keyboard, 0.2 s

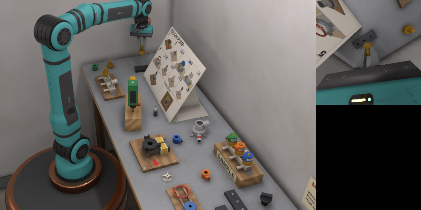R -65 976 1794, 1 100 1, -99 1 12, 13. Camera 1112, 1 60 80, 100 -2 0

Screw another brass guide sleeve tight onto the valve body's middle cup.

> a17 r2 s22 q19 x13
